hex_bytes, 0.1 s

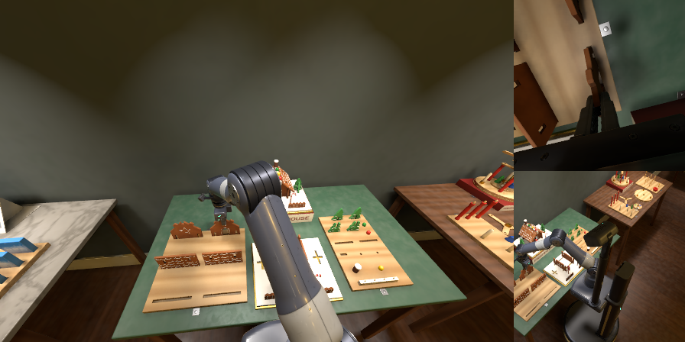R -154 661 511, 0 100 0, -9 0 100, 8. Base. Camera 782, 0 59 81, 100 0 0

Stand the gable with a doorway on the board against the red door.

8037FF7EC800800800F17800800800
